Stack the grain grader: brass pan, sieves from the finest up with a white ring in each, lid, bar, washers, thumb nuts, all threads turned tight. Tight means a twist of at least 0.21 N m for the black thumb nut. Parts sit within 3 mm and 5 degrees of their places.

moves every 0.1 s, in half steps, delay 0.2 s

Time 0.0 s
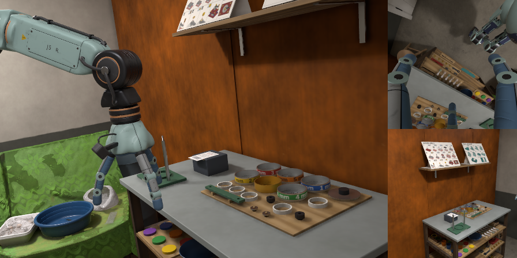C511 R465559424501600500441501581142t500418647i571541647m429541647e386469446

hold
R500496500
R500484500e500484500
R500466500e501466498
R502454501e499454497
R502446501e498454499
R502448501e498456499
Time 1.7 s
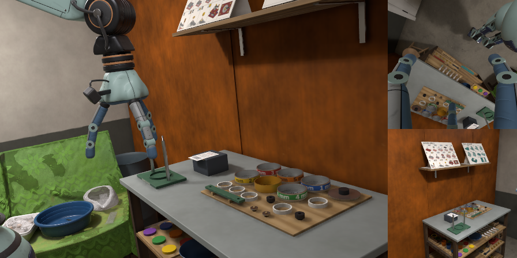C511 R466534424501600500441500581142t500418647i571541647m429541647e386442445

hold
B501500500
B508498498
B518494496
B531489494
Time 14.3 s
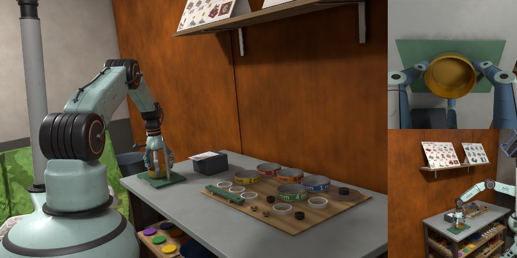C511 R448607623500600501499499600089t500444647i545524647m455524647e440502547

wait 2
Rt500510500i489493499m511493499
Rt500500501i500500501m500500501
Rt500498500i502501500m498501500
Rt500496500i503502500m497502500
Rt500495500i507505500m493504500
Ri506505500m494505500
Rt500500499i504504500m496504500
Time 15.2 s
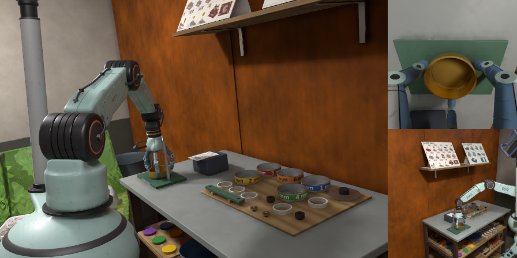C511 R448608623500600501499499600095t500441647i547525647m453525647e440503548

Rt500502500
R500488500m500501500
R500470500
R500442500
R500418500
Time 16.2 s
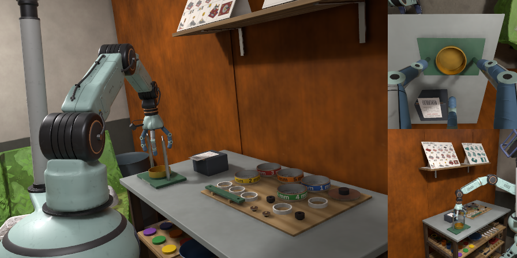C511 R448582623500600501499499600105t500440647i552530647m448530647e440490542

R521412491
R529440484
R533470482501502498500
R537492479
R546500475
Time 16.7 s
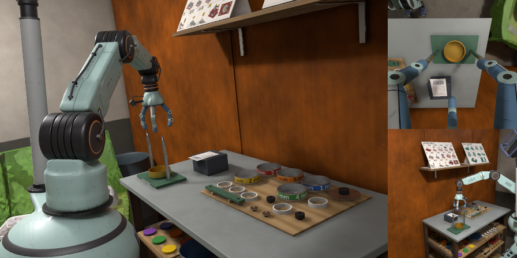C511 R453559621500600502499498600105t500440647i552530647m448530647e440481536

R561508465
R578516455499500497500
R590520450500500496500
R594524447502500497500
R593524449502500497500
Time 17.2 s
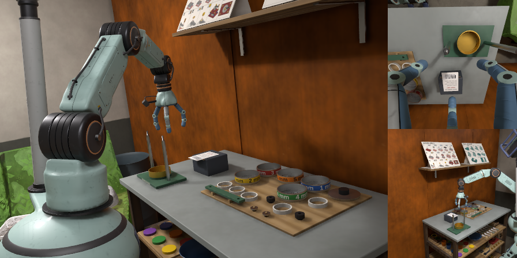C511 R469561612502600502500498600105t500440647i552530647m448530647e447475530

R594524447
R594524447500500496500
R591526448
R591526448502500497500
R594526447
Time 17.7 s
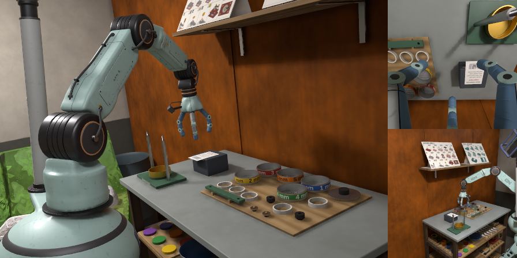C511 R495568598505600503500497600105t500440647i552530647m448530647e458473523

R594524447500500496500
R591526448500500496500
R591524448
R593524449502500497500
R594526447
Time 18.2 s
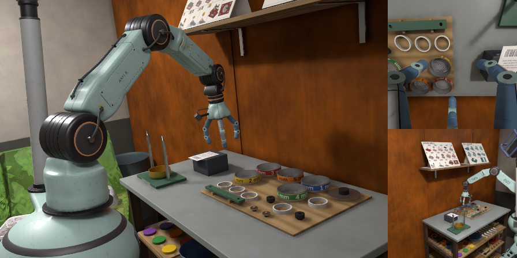C511 R521575584507600505500495600105t500440647i552530647m448530647e469475518

R593526449500502496500
R594526447500502496500
R593524449502500497500
R594526447502500497500t500499500i500501500
R594526447502500497500
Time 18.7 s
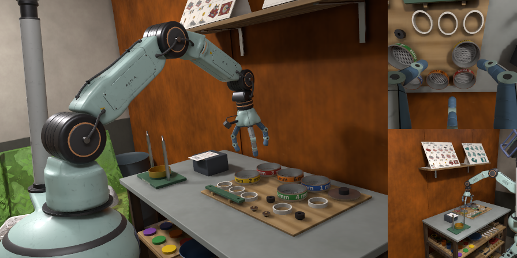C511 R546582570510599506500494600105t500440647i552530647m448530647e482482513

R594526447500500496500
R594526447500500496500
R591526448502500497500
R594526447503502495500
R586530452
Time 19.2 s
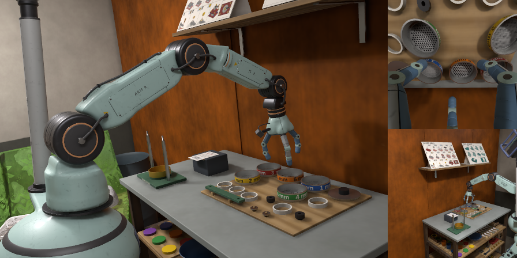C511 R572589556512599507500493600105t500439647i552530647m448530647e495495508

R572538462
R549544475
R523544488502500497500
R506530497
R500514500
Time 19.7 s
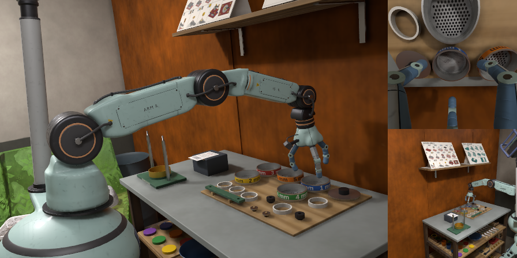C511 R590597546514599507501492600105t500439647i552530647m448530647e506517502

R500504500498500499500
hold
hold
R499520502
R499538502
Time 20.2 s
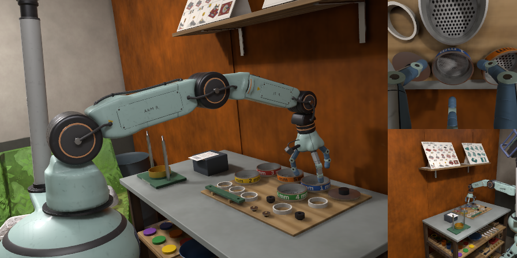C511 R591602546515599508500492600105t500439647i552530647m448530647e507519502

R500544500
R500534500
R500520500
hold
R500500500
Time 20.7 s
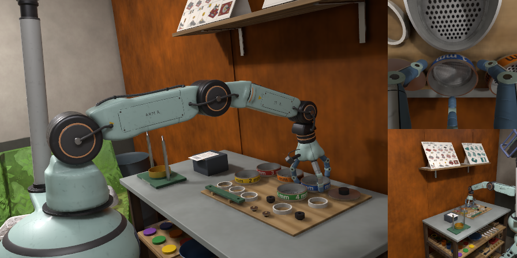C511 R591610546515599508500492600105t500439647i552530647m448530647e507524503

Rt500506500i496498500m504498500
Rt500503500i498499500m502499500
Rt500510500i489493500m512493500
Rt500502500i497498500m504498500
Ri497498500m499500500
Rt500502499i493496499m507496499
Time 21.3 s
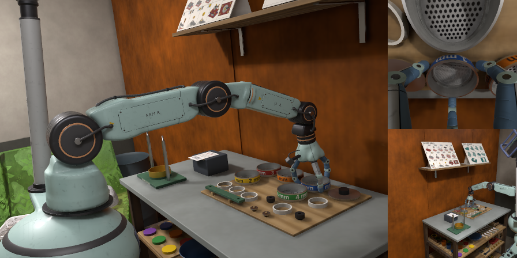C511 R591610546515599508500492600099t500443647i550529647m450529647e508525503

Rt500512499i481490497m519489497
Rt500522497i471484493m530483493
Ri471484494m530484494
Rm529485494
Rt500520498i473486495m527486495
Rt500518499i475487496m525487496
Rt500517498i476487496m524487496
R500496500t500516499i477488497m522488497
R499480502
R495460504
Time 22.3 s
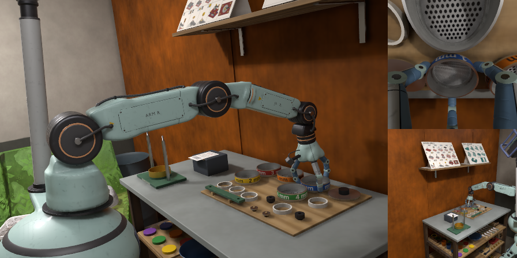C511 R591610546515599508500492600090t500446647i546526646m454526646e508525503

R476444514i477488496
R451436525t500517498i476487495m523487496
R427442539
R415456546
R411464549
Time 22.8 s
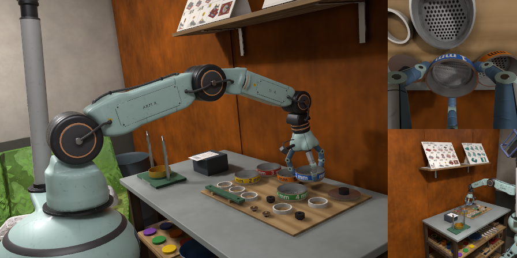C511 R586599549515598508500492600090t500446647i545526647m454526646e504510504

R408462549
R411464549
R410464550
R410464550i477487496
R410462550
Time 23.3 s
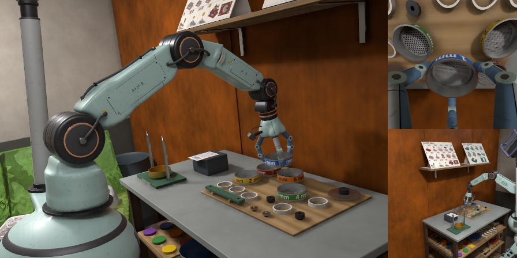C511 R562589562516598508500492600090t500446647i545526647m454526646e490488509

R410462550
R411464549
R410464550
R410464550
R411464549
